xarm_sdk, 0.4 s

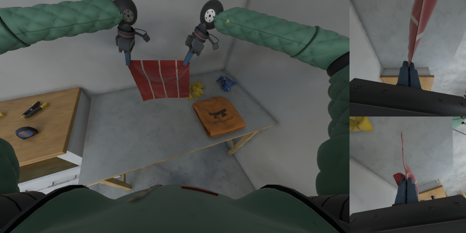R 729 -66 1234, 0 43 -90, -100 0 0, 2. L 729 231 1235, 0 26 -96, -100 0 0, 2. Base. Head 0 53. Camera 143 -12 1552, 60 1 -80, 0 -100 -1
right.set_servo_cartesian([728.5, -65.7, 1233.9, 179.8, 25.3, -89.9])
right.set_gripper_position(15)
left.set_servo_cartesian([729.5, 230.8, 1235.5, 179.9, 15.2, -90.0])
left.set_gripper_position(15)
base.move(0.0, 0.0, 0.0)
head.move(0.0, 52.7)

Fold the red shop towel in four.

right.set_servo_cartesian([727.0, -57.9, 1234.9, 179.9, 24.8, -89.9])
right.set_gripper_position(0)
left.set_servo_cartesian([728.2, 238.8, 1234.7, 180.0, 14.7, -90.0])
left.set_gripper_position(2)
base.move(-16.4, 78.9, 11.4)
